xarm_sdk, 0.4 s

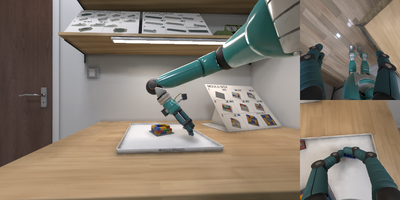R 324 -471 44, -56 -32 -76, -65 75 16, 12, tips 0 -23 146, 12 -8 138, -12 22 147. L 470 156 219, 0 0 -100, 0 -100 0, 126, tips 0 75 145, 12 -74 147, -12 -74 147. Base. Head -46 0. Camera 159 -65 163, 70 -72 0, -72 -70 0
right.set_servo_cartesian([324.0, -471.3, 44.3, 167.9, -38.8, -131.5])
right.set_gripper_position(83)
right.move_thumb(0.0, -22.6, 145.5)
right.move_index(11.5, -7.8, 138.1)
right.move_middle(-11.5, 21.5, 146.8)
left.set_servo_cartesian([470.2, 155.7, 219.1, 180.0, 0.0, 0.0])
left.set_gripper_position(850)
left.move_thumb(0.0, 75.1, 145.4)
left.move_index(11.5, -74.1, 146.5)
left.move_middle(-11.5, -74.1, 146.5)
base.move(0.0, 0.0, 0.0)
head.move(-45.8, -0.1)

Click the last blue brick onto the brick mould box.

right.set_servo_cartesian([323.3, -469.8, 44.7, 172.6, -24.6, -134.4])
right.set_gripper_position(0)
right.move_thumb(0.0, -19.6, 144.8)
right.move_index(11.5, -7.4, 138.3)
right.move_middle(-11.5, 17.1, 145.8)
left.set_servo_cartesian([470.0, 155.7, 219.1, 180.0, 0.0, 0.1])
base.move(-0.1, 0.1, 0.0)
head.move(-45.7, -0.1)
